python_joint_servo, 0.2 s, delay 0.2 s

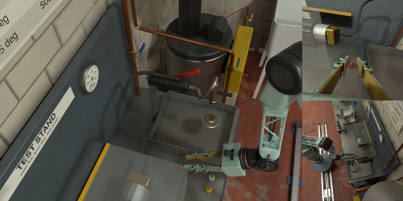R joints 35 65 126 141 70 -8, 785 -290 83, 87 11 -47, 12 -99 0, 34. Torso joints 279. Camera 662 314 1337, 26 -56 -79, -94 -34 -7
arm.servo_j([0.617, 1.129, 2.197, 2.458, 1.217, -0.135])
arm.gripper.move(0.034)
torso.move(0.279)

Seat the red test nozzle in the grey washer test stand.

arm.servo_j([0.594, 1.146, 2.179, 2.505, 1.222, -0.127])
arm.gripper.move(0.023)
